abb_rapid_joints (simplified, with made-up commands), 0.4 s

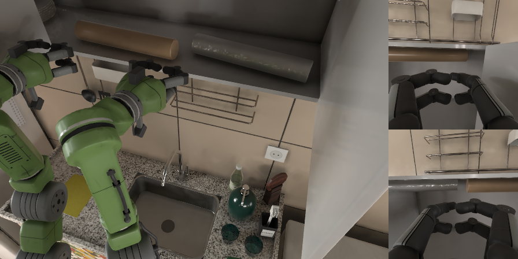R joints -40 93 37 43 97 115 56, 594 -1 1823, 99 -9 -14, 9 100 -1, 0, tips 0 0 147, 18 11 109, -18 11 109, -18 -11 109. L joints 12 90 43 53 140 132 43, 594 274 1826, 99 7 -14, -7 100 0, 0, tips 0 0 147, 18 -11 108, -18 -11 108, -18 11 108. Torso joints 827. Camera 136 -211 2155, 66 22 -72, 32 -95 0
T_ROB_R: MoveAbsJ [-39.7,93.3,37.3,43.3,97.5,114.6,56.2], v10, fine, tool0;
T_ROB_R: g_MoveTo 0.0;
T_ROB_R: Set_thumb [0.3,-0.2,146.7];
T_ROB_R: Set_index [18.4,11.4,108.5];
T_ROB_R: Set_middle [-18.4,10.7,108.7];
T_ROB_R: Set_ring [-18.4,-10.7,108.7];
T_ROB_L: MoveAbsJ [12.2,90.3,42.9,53.4,140.2,131.7,43.0], v10, fine, tool0;
T_ROB_L: g_MoveTo 0.0;
T_ROB_L: Set_thumb [0.2,-0.3,146.6];
T_ROB_L: Set_index [18.4,-11.1,107.9];
T_ROB_L: Set_middle [-18.4,-11.0,108.3];
T_ROB_L: Set_ring [-18.4,11.0,108.4];
Set_torso [827.4];

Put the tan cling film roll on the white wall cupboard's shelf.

Stop;
